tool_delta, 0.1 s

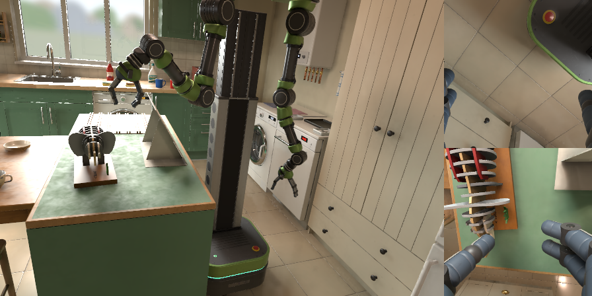R -353 241 1080, -15 99 3, 90 12 42, 50, tips 0 -34 146, 12 33 146, -12 33 146. L 446 776 1482, 8 100 -5, -81 10 57, 126, tips 0 75 145, 12 -74 147, -12 -74 147. Base. Camera 1427, 3 34 94, 100 -9 0

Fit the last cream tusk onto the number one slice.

done
